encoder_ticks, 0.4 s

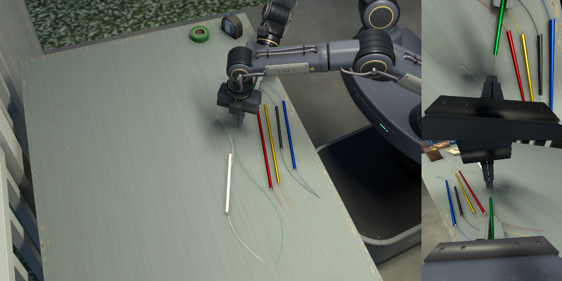R joints 32 25 11 124 89 29 27, 481 -197 25, 62 57 -54, 67 -74 0, 8. L joints -36 72 -14 39 -5 80 76, 587 -100 25, 0 1 -100, -71 71 0, 1. Torso joints 394. Camera 1057 714 1196, -25 -54 -80, -90 44 -2
2407,2327,2178,3458,3057,2378,2360,8,1643,2872,1893,2487,1996,2956,2916,1,394

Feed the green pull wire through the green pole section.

2380,2350,2192,3437,3089,2350,2353,6,1643,2872,1893,2487,1996,2956,2916,4,394
